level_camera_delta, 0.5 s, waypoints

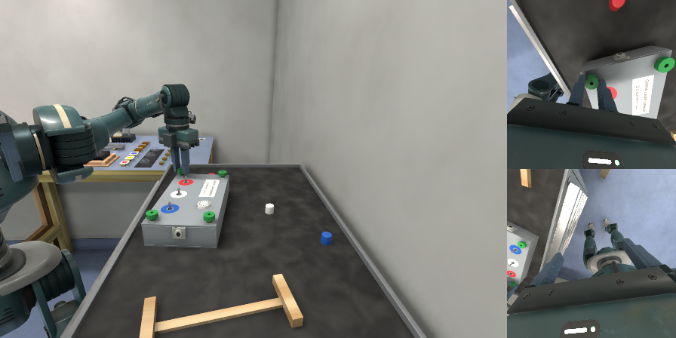R -387 157 313, 0 100 0, -71 0 -70, 110. L -205 292 726, 1 100 0, 88 -1 -47, 23. Base. Camera 1457, 1 37 93, 100 -3 0

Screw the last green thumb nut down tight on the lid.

R500500500 L500503500501629500489 B500500500
